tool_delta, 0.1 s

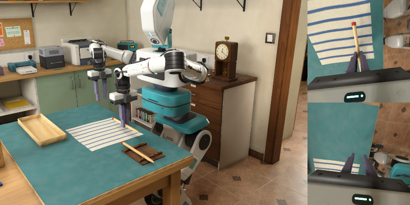R -310 520 1633, 0 100 0, 79 0 61, 36. L -148 562 1338, 0 100 -1, 79 0 61, 11. Base. Camera 1414, 0 32 95, 100 1 0

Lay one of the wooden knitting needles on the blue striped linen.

R500500500500500500500 L552504503500501500497 B500500500
